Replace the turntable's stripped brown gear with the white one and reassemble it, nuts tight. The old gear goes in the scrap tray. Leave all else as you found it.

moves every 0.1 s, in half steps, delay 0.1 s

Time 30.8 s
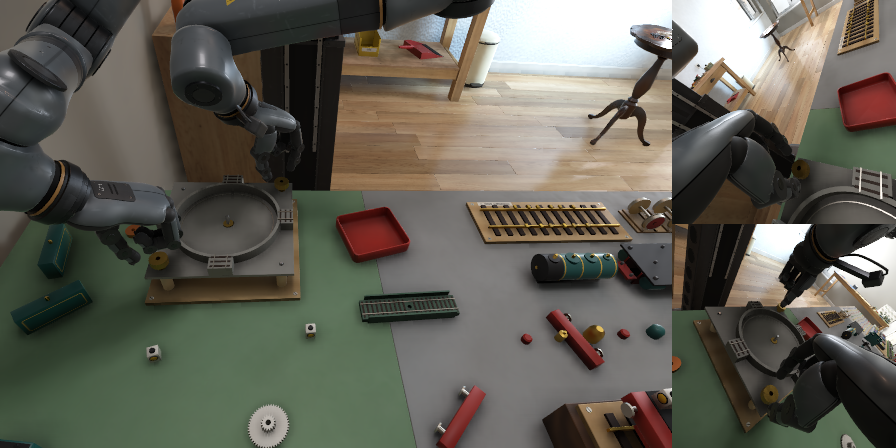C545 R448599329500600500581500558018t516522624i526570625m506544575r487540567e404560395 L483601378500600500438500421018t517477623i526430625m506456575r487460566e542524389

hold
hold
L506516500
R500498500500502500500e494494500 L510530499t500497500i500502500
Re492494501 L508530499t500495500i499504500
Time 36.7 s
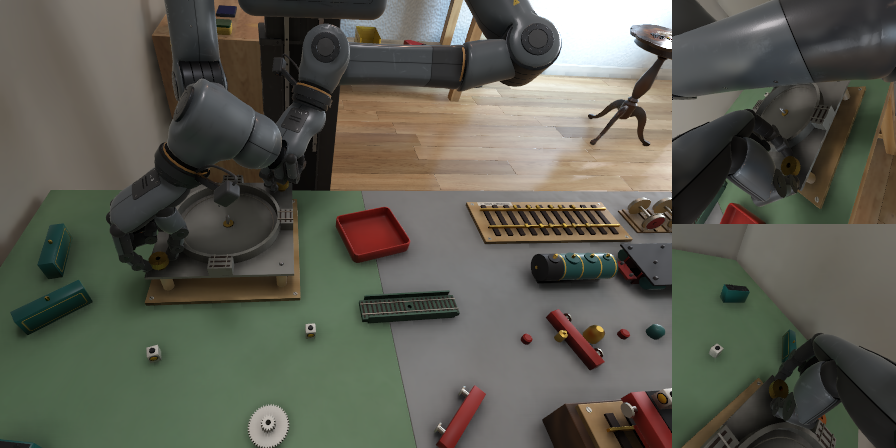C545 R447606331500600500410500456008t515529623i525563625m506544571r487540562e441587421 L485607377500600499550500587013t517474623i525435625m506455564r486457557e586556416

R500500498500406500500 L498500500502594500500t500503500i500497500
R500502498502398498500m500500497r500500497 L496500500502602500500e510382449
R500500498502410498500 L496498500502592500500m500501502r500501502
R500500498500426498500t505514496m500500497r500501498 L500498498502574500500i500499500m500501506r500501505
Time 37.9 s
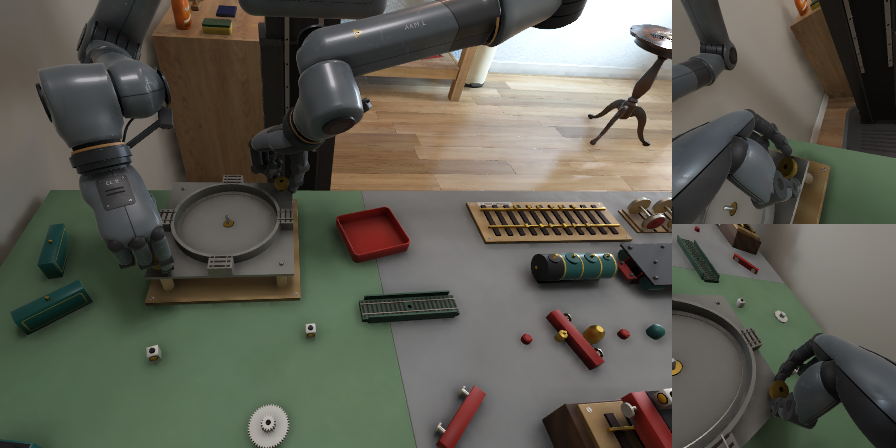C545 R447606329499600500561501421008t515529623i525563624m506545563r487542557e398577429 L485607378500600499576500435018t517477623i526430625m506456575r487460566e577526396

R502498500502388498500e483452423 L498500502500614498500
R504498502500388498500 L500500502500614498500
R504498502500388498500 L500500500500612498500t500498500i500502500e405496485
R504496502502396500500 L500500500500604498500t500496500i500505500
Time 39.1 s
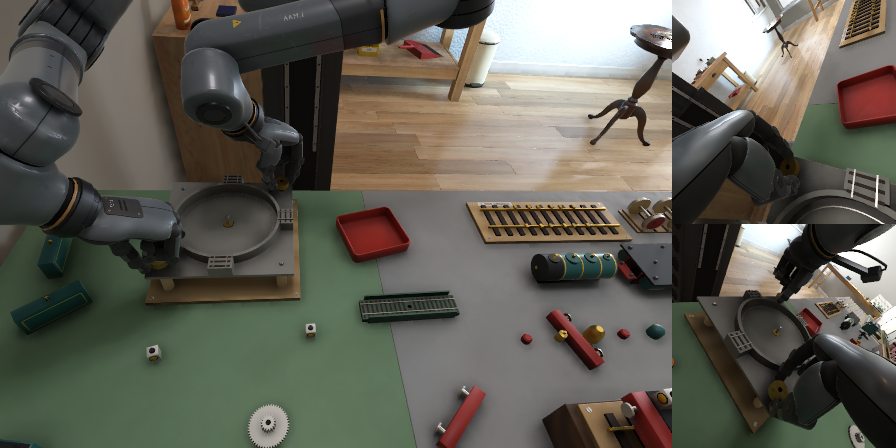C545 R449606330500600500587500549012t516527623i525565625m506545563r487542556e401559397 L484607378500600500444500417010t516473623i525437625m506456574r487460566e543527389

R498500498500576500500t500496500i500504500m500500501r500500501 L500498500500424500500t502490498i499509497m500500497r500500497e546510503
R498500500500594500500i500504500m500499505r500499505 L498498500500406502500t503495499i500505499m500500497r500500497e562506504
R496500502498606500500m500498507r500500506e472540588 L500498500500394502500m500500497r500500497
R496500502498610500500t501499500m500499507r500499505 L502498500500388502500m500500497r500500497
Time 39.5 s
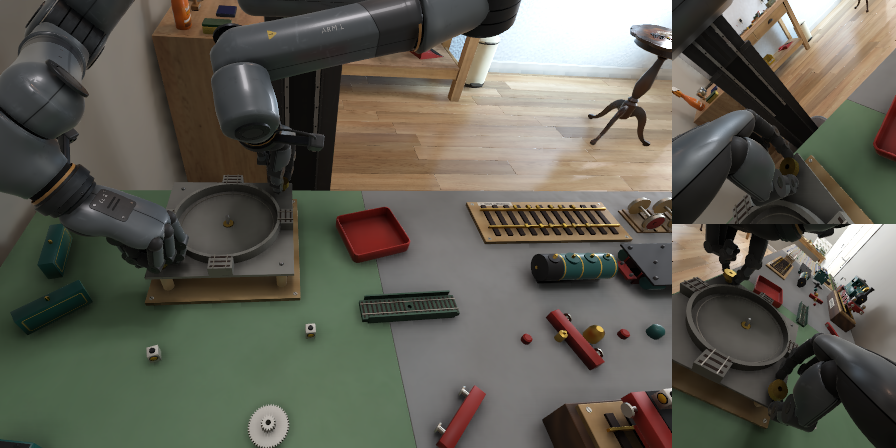C545 R448606329499600501600501491017t516523623i526569625m506544566r487541559e394564408 L484607378500600500502500400010t516473623i525437625m506456570r487460562e552529390

R498500502498610500500m500500506r500499505e502544584 L502500500500386500500t501492499i499507498m500500497r500500497e598496523
R500500504498610500500m500501504r500499504 L502500498500386500500t502490498i500508497m500500497
R502500504498610500500m500501503 L504500498500388502500t502489498i499510497m500500497r500499498e590474532
R502500504498594500500r500500502 L502500500498404502500t503488497i499511496m500500497r500499498
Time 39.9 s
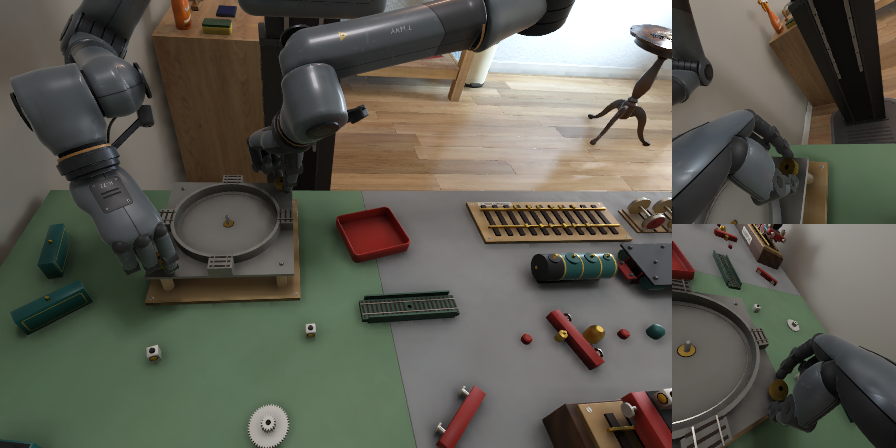C545 R447606330500600501560501420017t517523623i526570625m506544574r487540565e394574426 L484607377501600500576499435009t516472623i525438625m506456566r487460559e572529395

R502500502498576500500 L502500500498422500500t503487496i499513495e545452517
R500502502500568502500 L502502498498432500500i499514495r500499499
R498504502500566502500 L502502498498434500500t504487496m500499499
R500502502500564502500 L502500500498436502500r500499499
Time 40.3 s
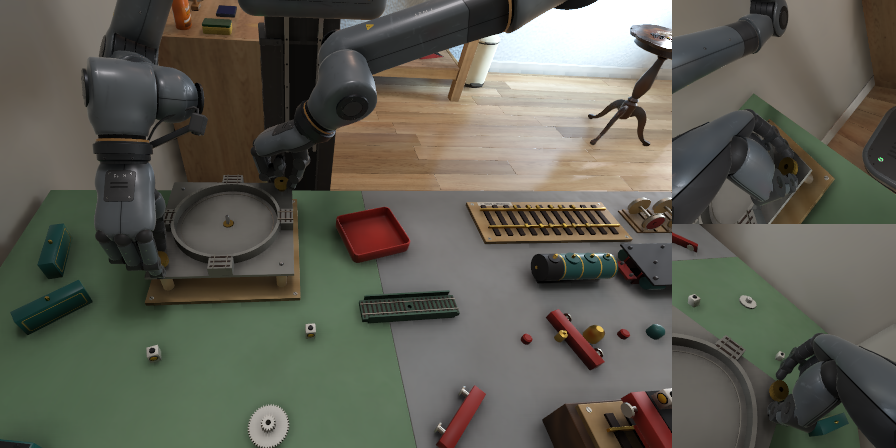C545 R447605330501600500506500400018t517523623i526570625m506544575r487540567e404582432 L485607377501600500599499488008t516471623i525438624m506456564r487458557e583520399

R504502502500562502500 L502500500500438502500t503487497
R504502502500564502500 L502500500500434502500
R502502502502580502500 L504500498498416500500
R502500504502600502500t500502500i500498500 L504500498498398500500
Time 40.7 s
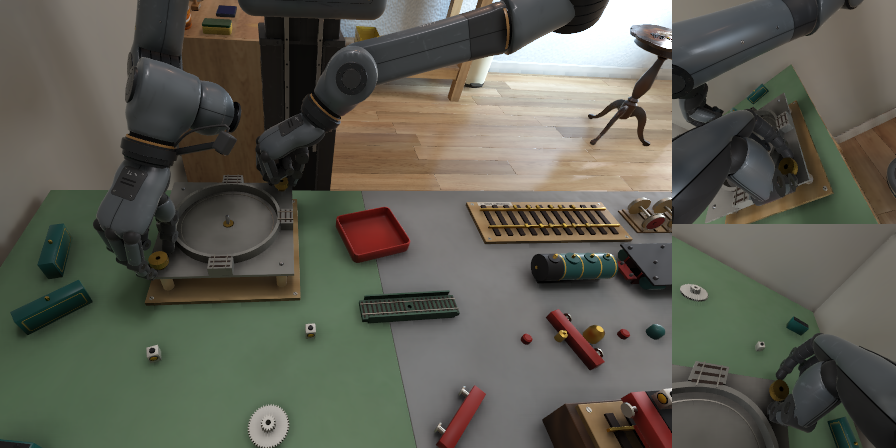C545 R446606330501600500458500409018t517523623i526570625m506544575r487540567e416587431 L485607378500600501593500536009t516471623i525437625m506455563r486457556e590529405

R504500504500600502500t500505500i500495500e570496445 L506498498498396502500
R504500502500590504500e552488442 L506498498498406502500
R500500502502570502500t500504500i500495500 L504500498498426498500
R504498502502550500500t500499500i500495500 L504500498498448498500
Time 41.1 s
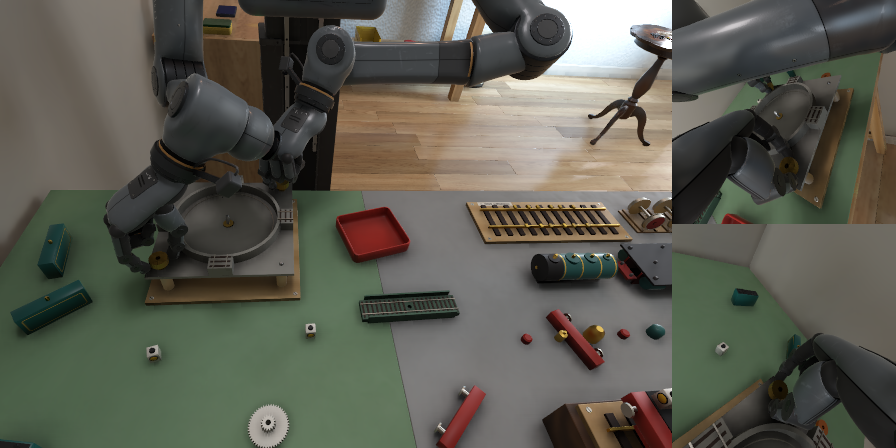C545 R447606331500600499410500457012t517526624i525565625m506544575r487540567e431587421 L485607378499600500548500588009t517471623i525437625m506455563r486457556e588552414

R506498500500528502500i499495500 L504500500500472498500t503490497i499513495
R504500500t501504499i500495498r500500499 L504500500500490498500t503488497i499514495
Rt501511498i499490496m500500497r500500497 Li498515494
Rt501513497i499489495 Li499515495
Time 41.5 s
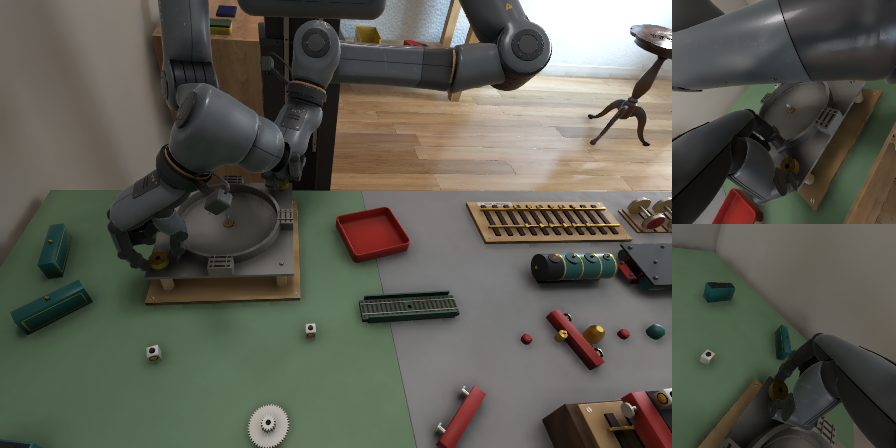C545 R447606331500600500403500474011t517526623i525563625m506544575r487540566e438586417 L485607378500600500531500595009t518472623i525437625m506455563r486457556e583558415

Rt501506499i500494498m500500497r500500497 Lt501487496
Ri499493498m500500497r500500497
Rm500500497r500500497 L502500500500500500500
Rm500500497r500500497
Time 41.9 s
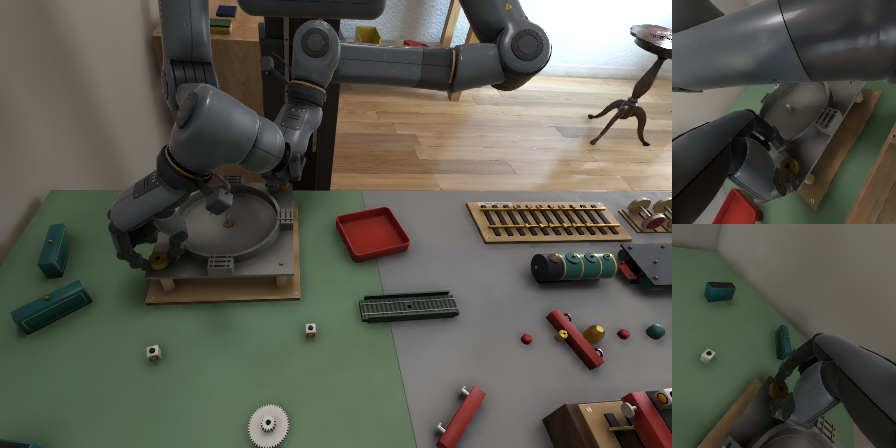C545 R447606331500600500404500474010t516528623i525564625m506544570r487540562e438586417 L485607378500600500531501595009t517471623i525437625m506455563r486457556e583558415

hold
Rt501506499m500500497r500500497
Lt501491498i499509497
L504500500500504500500t500498500i500502500
R502500500500494500500m500500497r500501499 L504500500500512498500t500501500i500499500
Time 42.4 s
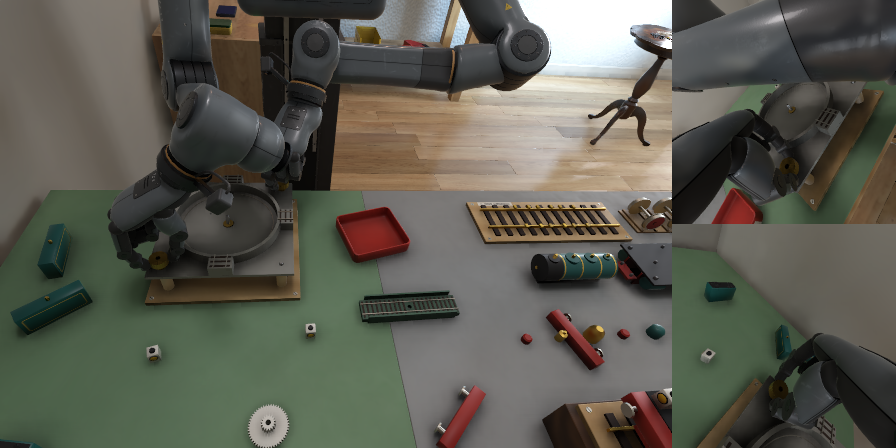C545 R447606331500600500404500474010t516528623i525564625m506544567r487540559e438586417 L484607378499600499530501595009t517472623i525437625m506455563r486457556e583559415

R502498500500480500500i499492498 L504500500502526498500t500501500i500499500
R502498500500460500500m500501498r500501499 L502500500502542498500t500502500i500499500
R500500500502438500500r500501499 L500500500500564500500t500502500i500498500e537444489
R500500498502418500500r500501499 L498502500500584500500t500504500i500497500
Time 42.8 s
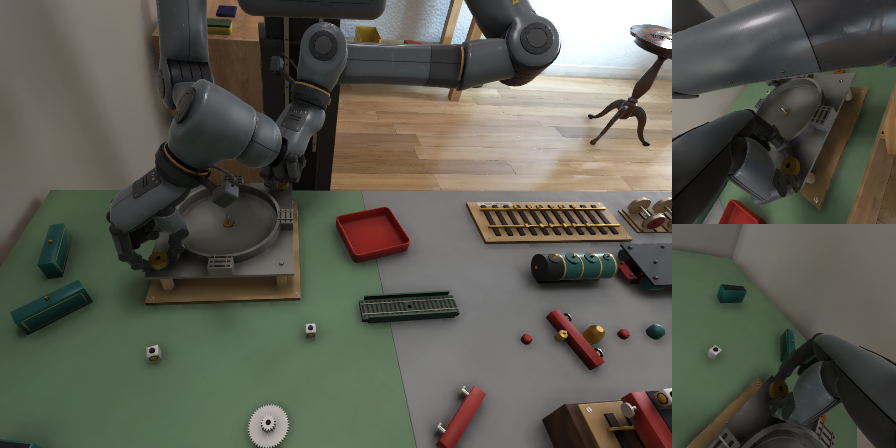C545 R447605331500600500409500459010t517528623i525564625m506544564r487541557e434587419 L485607378500600500546500589013t517474623i525435625m506455563r486457556e587555415

R500500498500404498500t501506498i499491497r500501499e411498544 L498500502502600498500t500502500
R500500498500400498500t501508498i499489497 L498500502502602498500
R500500500500414498500t501509497 L498498500502588500500t500501500i500498500m500501505r500502505
R500498500500432498500t501511497i499487496 L498498500502572502500m500502507r500501505
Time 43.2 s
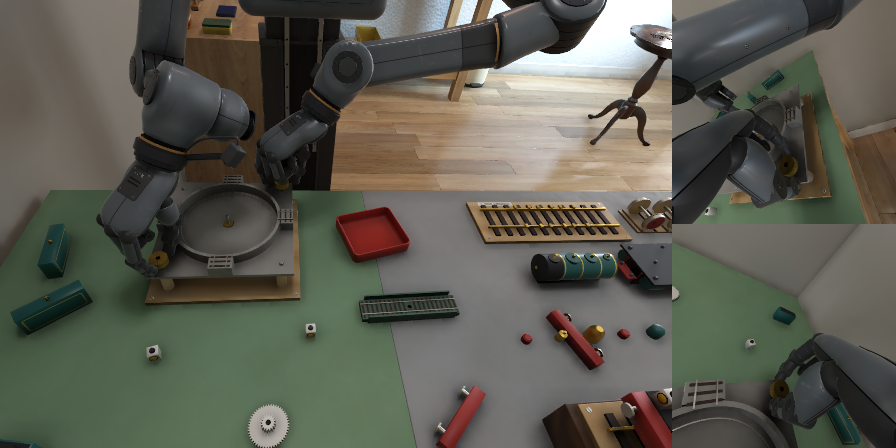C545 R447606330500600500454500411010t517528623i525564625m506545564r486542556e417586428 L485607378501600499591499540017t517476623i525432625m506455563r486457556e592535408

R502498500500440498500t502512497i499486495 L498498500502562502500m500502507r500501505
R502498498500442498500t502513497i499484495 L500498500502560500500i500499500m500500506r500500506
R500498498500440498500 L498496500500562500500m500500505r500501505e466486478
R500498498500438500500i499486495 L498496502500562500500r500501504e484554495
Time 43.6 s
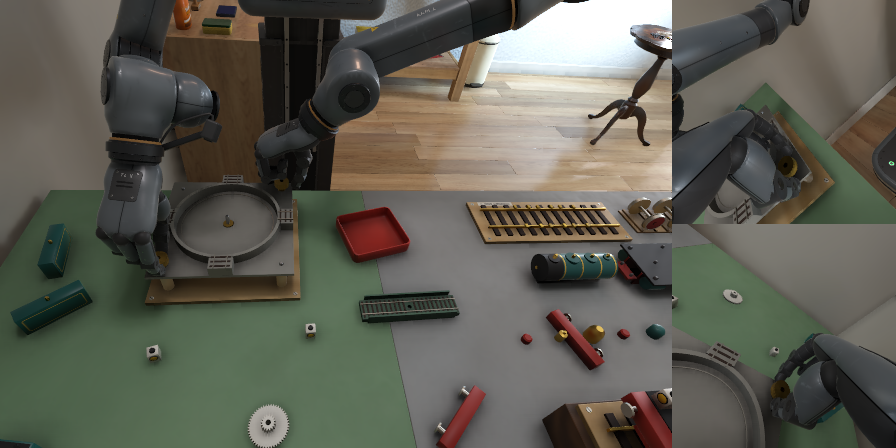C545 R447606330500600500501500400009t515529623i525563625m506545564r486543556e405582431 L485607377501600499600499493017t517477623i526430625m506457571r487459562e583516398

R500498498500438500500 L500498502502564500500m500500502
R500498498502424500500 L502500500502578500500
R500498498502404498500 L498500500500598500500
R500498496500392498500 L496500502500610500500
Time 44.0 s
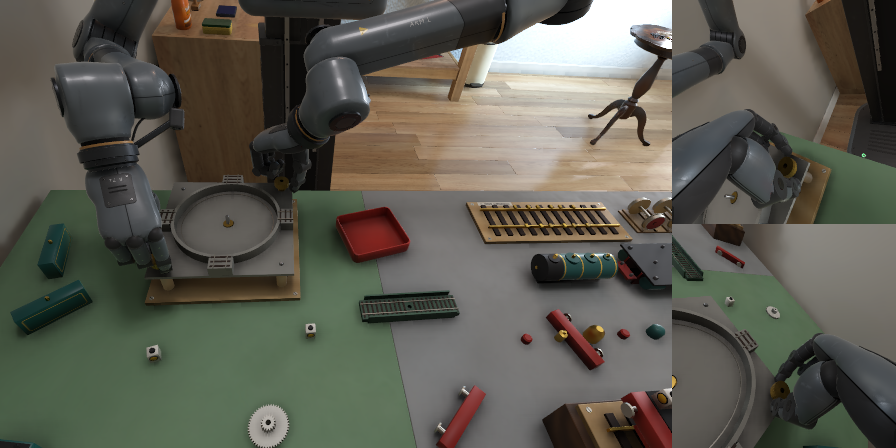C545 R447606330499600500550501413009t515528623i525562625m506545564r486543556e394575428 L485607377500600499584500446017t517477623i526430625m506457575r487460566e578526397

R500496496500388498500t504515496e483448427 L496498502500614498500
R502496498502388500500 L500498500500614498500
R504496498502388500500 L500500500500614498500i500502500e396486479
R504496500502394498500 L500502500500606498500t500496500i500506500e411476486
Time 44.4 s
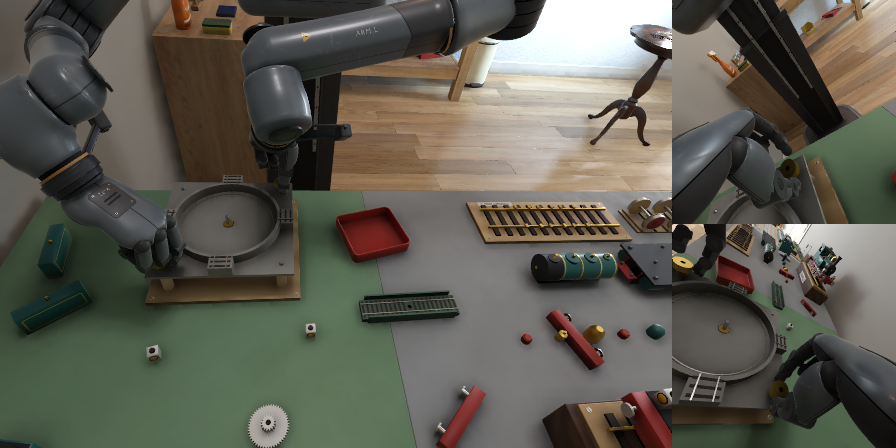C545 R448606329499600500598501478009t517528623i525562625m506545564r486543556e389564413 L484606378499600500517500401017t517477623i526430625m506456575r487460566e559530391

R502496500500406498500 L500500500498594498500
R502496500500424500500 L502500500498574498500i499506499
R504496500500444502500t501512497i499487496 L502500500498554498500t499501500i499506500
R502496500502470502500t500505498i499494498 L502500500498530498500e484488499
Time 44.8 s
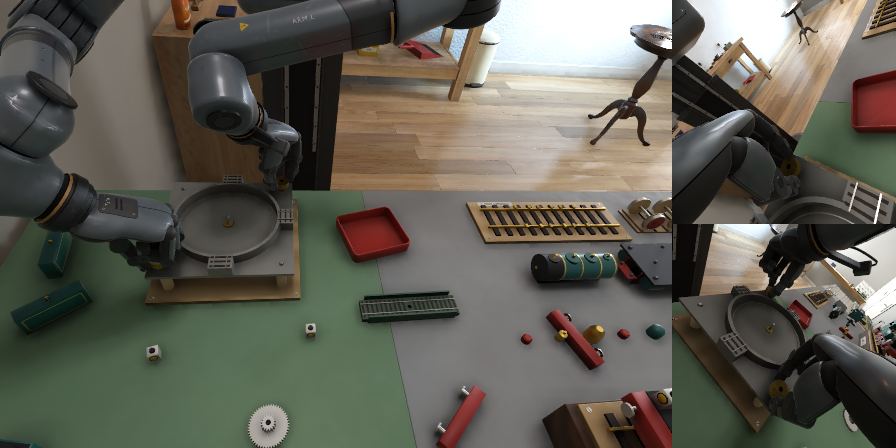C545 R449606330501600499589499545009t517529623i525563625m506545564r486543556e397558398 L484607378499600501450500413012t517475623i525436625m506456575r487460566e544527389

R502498500502494502500t500499500i500500499 Lt500497500i500503499
R502498500500514502500t500499500i500501500 L500500498498490500500t501490498i499508496m500500497r500499498
R500498500500530502500t500499500i500501500 L500500500500472500500t501485496i499513494r500500497
R498500500500552500500t500498500i500502500 L500500500500448500500i499514495m500500497
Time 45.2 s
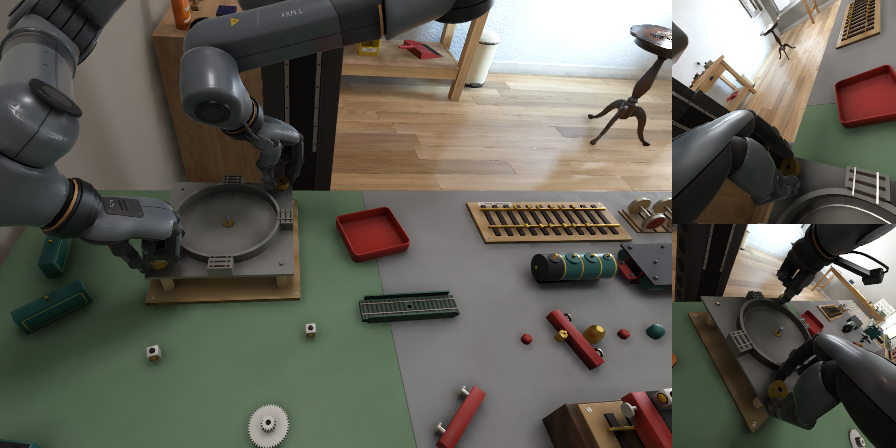C545 R449605330500600500585500553012t517527623i525564625m506545564r486543556e399557396 L484607378500600500441500419010t517474623i525437625m506456574r487460566e543526389

R498500500500572500500t500496500i500504500 L500500498500428500500t502487497m500500497r500500497e540504501
R496500500500590500500t500495500i500505500m500499505r500499505 L500498500500408500500t503492499i499509498m500500497r500500497
R496500500500602500500t500497500m500500506 L500498500500394500500t504495499i499507498m500500497
R498502502500610500500t500499500m500500506r500500506e474534586 L502500498500388502500t504493499i499508498m500500497r500500497e593502516
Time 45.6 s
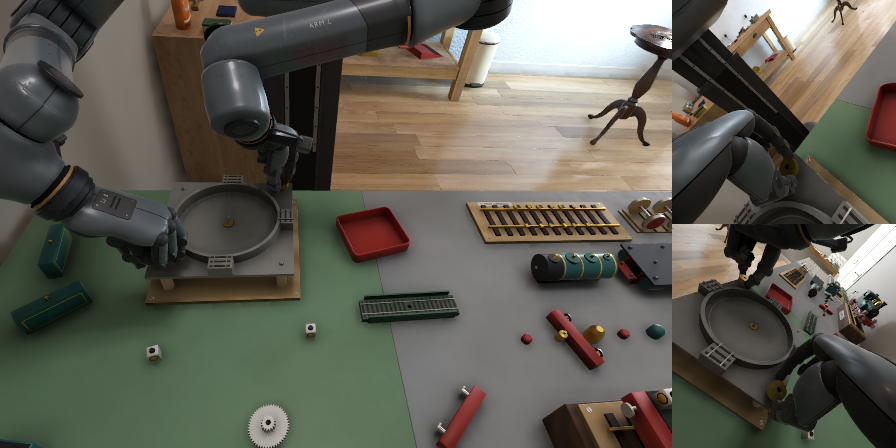C545 R448605329500600500600500505017t517523623i525568625m506545565r487542557e391561407 L484607378500600500488500401008t514472623i525438625m506456570r487460562e551527390

R498502502500612500500m500500506r500499505 L502500498498386502500t504490498i499510497m500500497
R498502504500610500500m500499505r500499505e511548573 L504500500498386500500t504489497i499511496m500500497r500499497e598482527
R500502504498610500500m500499504 L504500500500386502500t504487497i499513495m500500497
R502500504498596500500 L504500500500402502500t504486496i499515494r500499498e572464527
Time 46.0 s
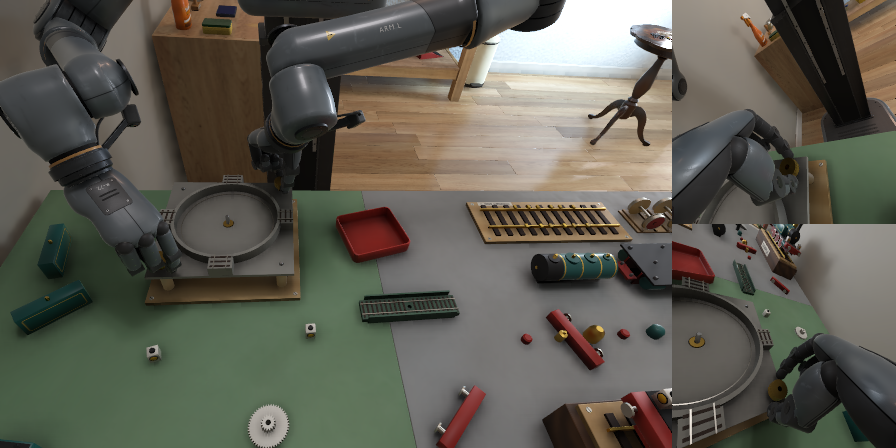C545 R447605329500600501571501430019t517522623i526570625m506544573r487541564e389569424 L484607377501600499566499425009t515473623i525438625m506456566r487459559e571526394

R502500504498576502500r500500501 L504500502500424502500m500499498r500499499e541452515
R500502502500564502500 L502502500500436502500r500499499e521444507
R500504502500560502500 L502502500498440500500t505487497i499515495r500499499
R500502502500556502500 L504500502498442500500e525484512
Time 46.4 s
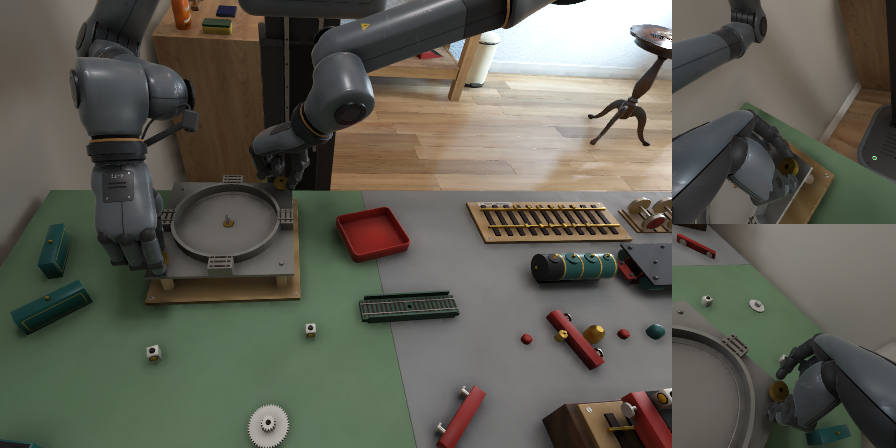C545 R447605330501600500517500401018t517522623i526570625m506544575r487541566e398578430 L484607377501600500597500477008t515472623i525438624m506455564r487458557e581517397

R502502502500554502500 L504500502498444502500
R502502502500554502500 L502500502500444502500e551580539
R504500502502556502500 L504500502498442502500
R502500504502574502500 L504502502498424500500
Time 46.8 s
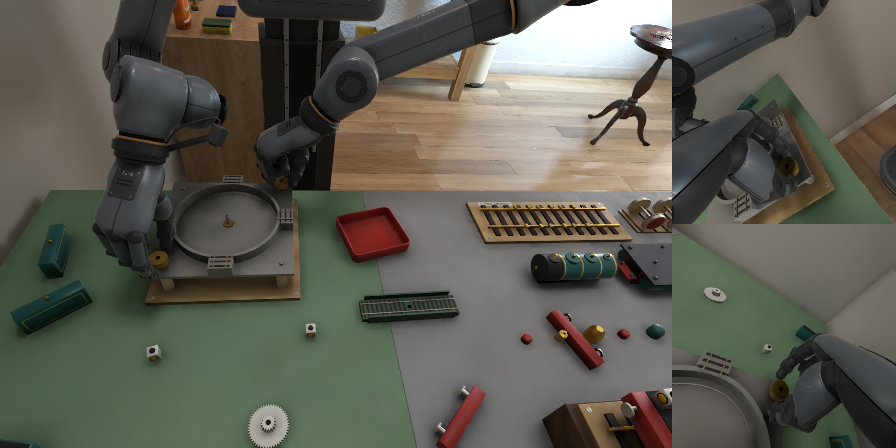C545 R447605330501600499476500403018t517522623i526570625m506544575r487541567e408584429 L484606377500600501598499519009t515472623i525438625m506455563r486457556e588522402

R500500504500596502500t500501500i500499500 L504502502498402500500
R502500504500600502500t500505500i500495500 L504500500498398502500
R504500502500592502500 L504500500498406502500e468590526
R502500502500572502500i500495500 L504500502498424500500
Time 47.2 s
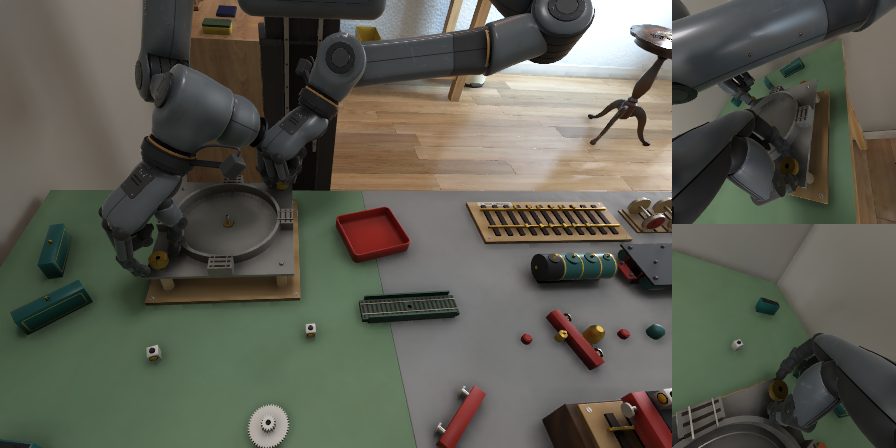C545 R447605331501600500422501437016t517523623i526569625m506544575r487541567e425587423 L485607378500600501568500574008t516471623i525437625m506455563r486457556e590546412

R502500500500552502500t500504500i500495500 L502500502498446498500
R500500502502528502500i500499500 L502500502498470498500
R502500502502510500500i500496499 Lt504489497i499514495
Rt501509498i499490497m500500497r500500497 Lt503491498i499512496
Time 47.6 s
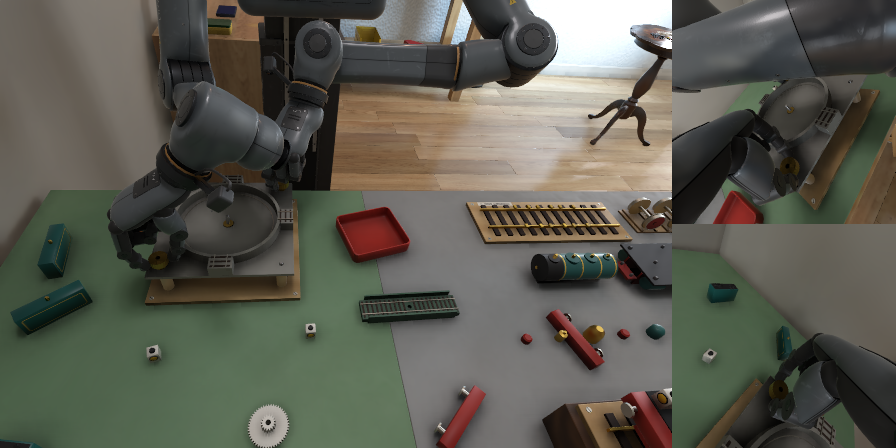C545 R447605331500600500404500473011t517527624i525565625m506544575r487541567e436585416 L485607378499600500532500595009t517472623i525437625m506455563r486457556e584556414

Rt501510497i499488496 L502500502500500498500t503489497i499514495
Rt501504499i500494498m500500497r500500497 Lt503487496i499516494
Rm500500497r500500497
Rm500500497r500500497
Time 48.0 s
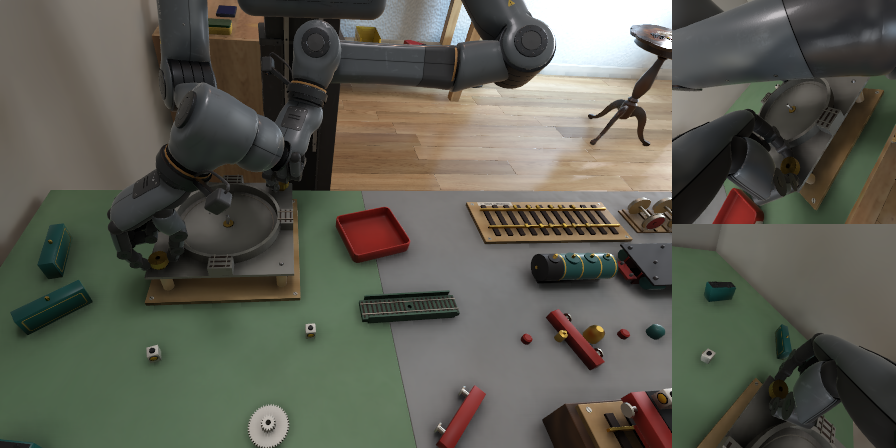C545 R447605331500600500403501474009t517528623i525564625m506544572r487541564e437585416 L485607378500600500531500595009t517472623i525437625m506455563r486457556e584557414

Rm500500497r500500497 Lt502487497
R500498502
Rm500500497r500501497e506502504
R498498502
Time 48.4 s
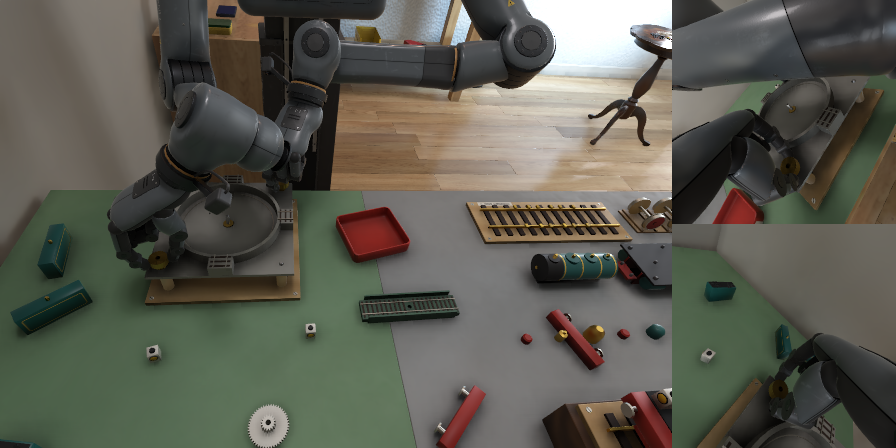C545 R447605331501600500404501474010t517528623i525564625m506544568r487541560e437585416 L485607378500600500531500595009t517472623i525438625m506455563r486457556e583557414

Rt500506498i499493498m500500497
R500498502
hold
L500500502500500500500
hold
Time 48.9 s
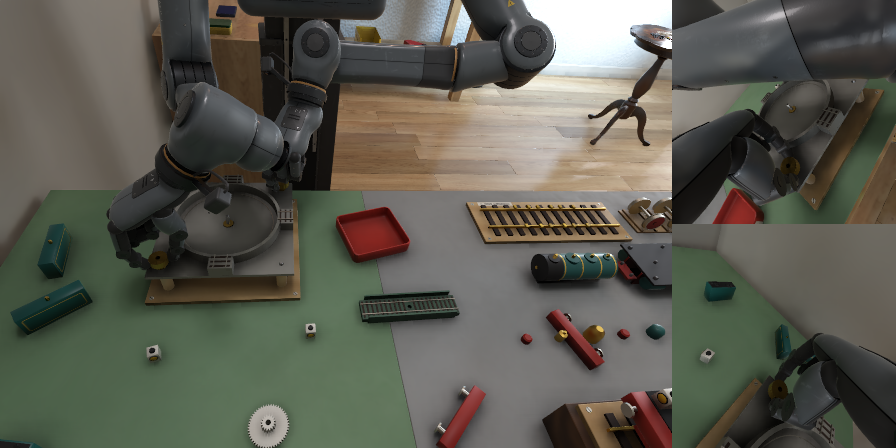C545 R447605331501600500404501474010t517527623i525564624m506544565r487542558e438586417 L485607377500600500530500595009t517472623i525438625m506455563r486457556e583557414

hold
hold
L500500502500500500500
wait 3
L502500502500504500500t502489497i499512496
R500498502500496500500 L502500502500510500500t501496499i500505499
R500498502500482500500 L502500500500522500500t500501500i500499500
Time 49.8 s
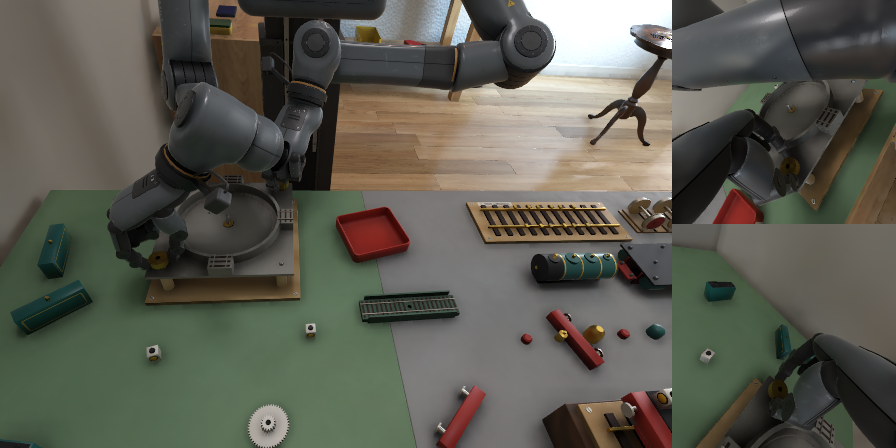C545 R447605331500600500404501473010t517527623i525564624m506544565r487542558e437586417 L485607378500600500532500595009t517472623i525438625m506455563r486457556e583557414

R500498500500466500500 L502500500500538500500t500501500i500499500
R500498500500442500500t500508499i499492498m500501499r500501499 L500500500500560498500t500502500i500499500
R498498500500420500500t501510498i499490497 L498500502500578498500t500502500i500499500e535428484
R498498500500404500500t501511498i499489497r500501499 L496500502500596500500t500505500i501495499m500500501r500500501
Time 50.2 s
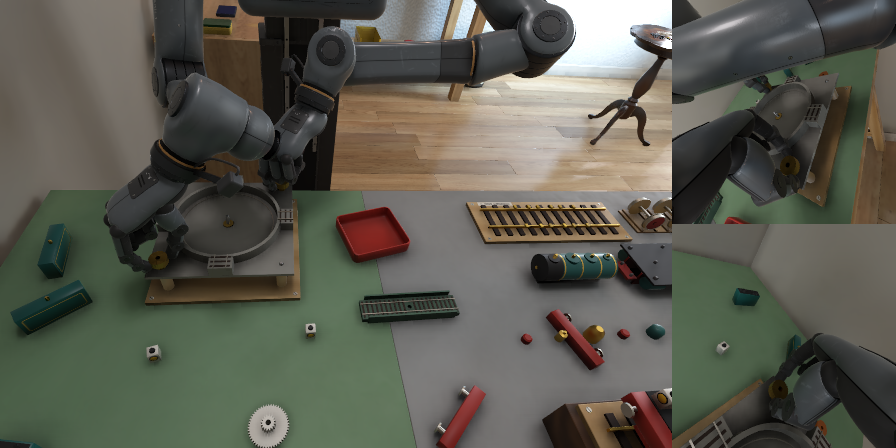C545 R447605331500600500417500444010t517528623i525564625m506544564r487542557e431587421 L485607377501600500562500578013t517474623i525435625m506455563r486457556e588551413

R500500500500396498500t502512497i499487496e401490545 L496500502502606500500t500503500i501495499m500501505r500501505
R500498500500408498500t502513496i499485495 L498498500502590500500i501495499m500502507
R500498500500428498500t502513496i499484494 L498496498500570502500i500498500m500501507r500501505e464382448
R500498500500440498500 L498498500502560502500m500500506r500501505e451398453
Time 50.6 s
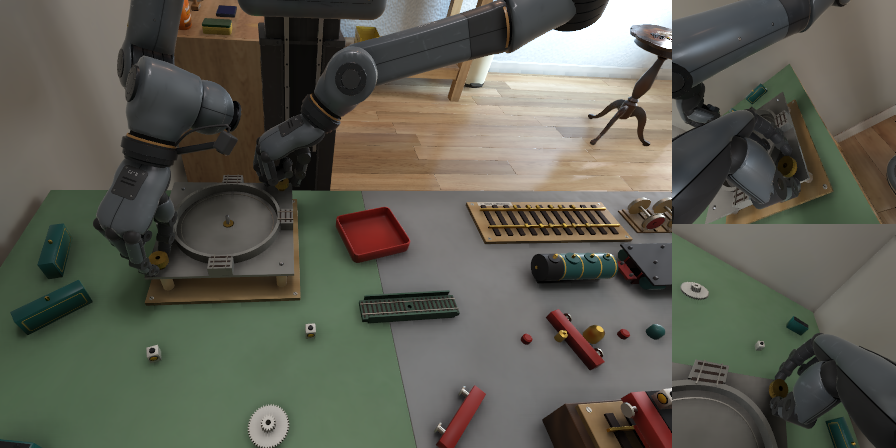C545 R447605330500600500471500404008t516530623i525564625m506545564r486543557e413585429 L485607378501600500598499522018t517477623i526429624m506457569r487458561e590528405

R502498500500442498500i499484495 L500498498500558500500m500499504r500501505e456442467
R500498500500438498500 L498498502500562498500i500501500m500499503e477504486
R500498500500436498500 L498496504502564498500e488558497
R500498500500436500500 L500496504502566500500m500500501r500500501e482570497
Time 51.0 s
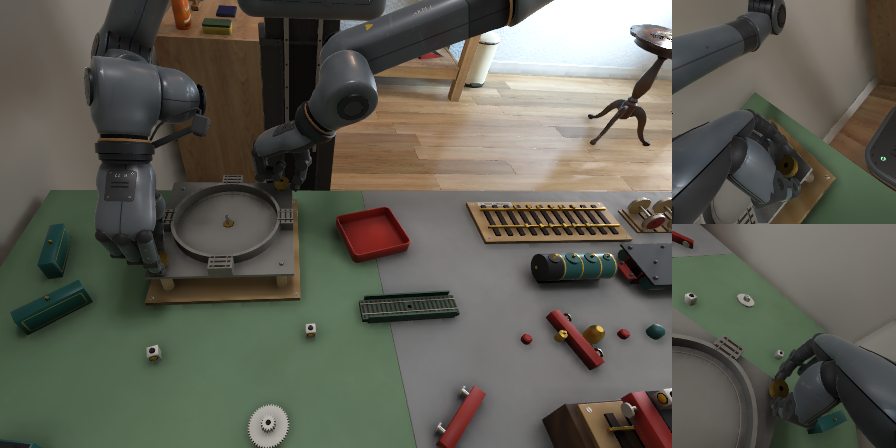C545 R447605330500600500516500401008t516530623i525564625m506545564r486543557e402581431 L484607377501600499598499478018t517477623i526429625m506456574r487460566e582517398

R502498500500422500500 L502500502502578500500
R502498498502402498500e449446461 L500500502500598500500
R500498498502392498500 L496498502500610500500
R500496498502388498500e481450429 L496498502500612498500
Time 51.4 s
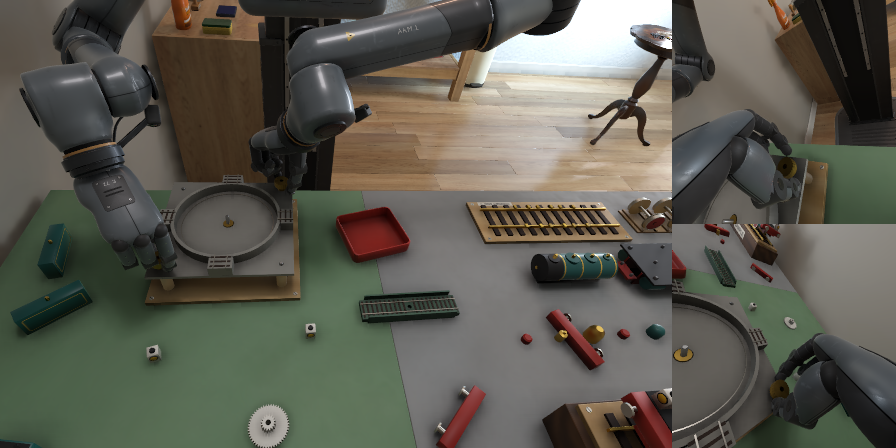C545 R447606330499600500572501430008t515530623i525564625m506545564r486543557e391572426 L485607378499600499565500424018t517477623i526430624m506456575r487460567e574528395

R502496500500386498500t505513497 L498500502500614498500
R502496500500386498500 L500500502500614498500i500499500e398486479
R502496502502394498500 L500500502498606498500t500496500i500503500e411474484
R502496502502406500500 L502500500498596496500
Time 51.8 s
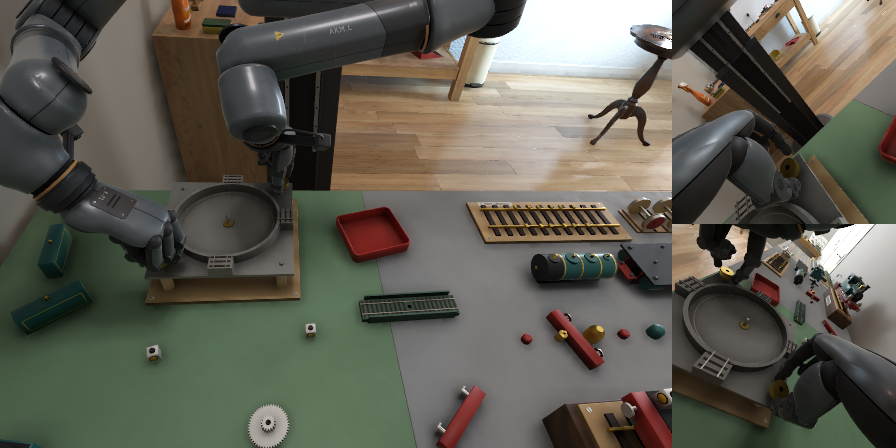C545 R448606330500600499600500507008t516529623i525564625m506545564r486543557e391562409 L484606378499600501488500401018t517477623i526430624m506456575r487460567e554529390

R502496504500424500500 L502500500498576498500t500496500
R500496504500444500500t504513497i499485495 L502500500498556498500t500497500i500503500
R500496502500468500500t502506499i500493498 L502500502498534498500t500502500i500503500e482488499
R500498502500490500500t500501500i500501500 Li500503500
